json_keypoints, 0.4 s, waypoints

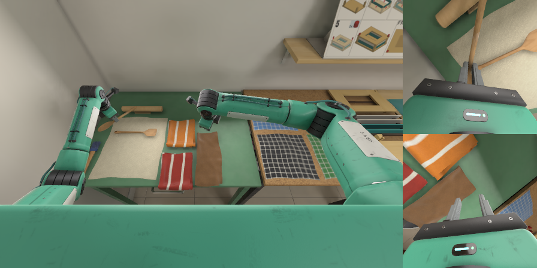R 583 -40 932, 30 -8 -95, 86 -40 31, 44. L 675 471 861, 18 5 -98, -65 -75 -15, 10. Base. Head 0 55. Camera 128 2 1506, 57 0 -82, 0 -100 0
{"right": {"points": [546.5, -30.0, 1046.4, 555.4, -27.2, 922.6, 610.2, -52.7, 942.3]}, "left": {"points": [654.0, 465.0, 978.6, 665.5, 459.6, 858.3, 685.1, 482.1, 863.0]}, "base": [0.0, 0.0, 0.000], "head": [0.000, 0.961]}

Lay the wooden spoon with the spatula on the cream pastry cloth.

{"left": {"points": [639.7, 430.5, 975.1, 648.8, 420.7, 855.1, 673.1, 430.7, 859.1]}, "base": [0.0, 0.2, 0.000]}
